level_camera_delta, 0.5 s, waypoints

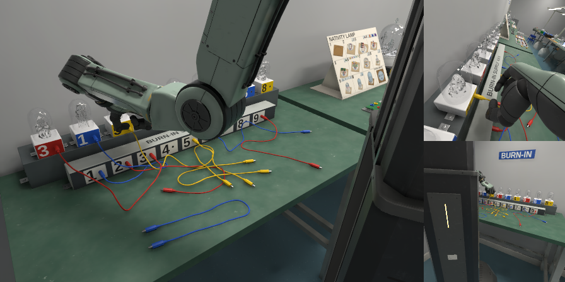R -232 427 797, -15 95 29, 88 0 48, 12, tips 22 34 128, 23 79 131, 8 52 89, -13 48 80. Base. Camera 554, 0 51 86, 100 0 0

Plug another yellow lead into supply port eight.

R629530467501553501501t500498500i500500500m500501500r500500500 B500500500
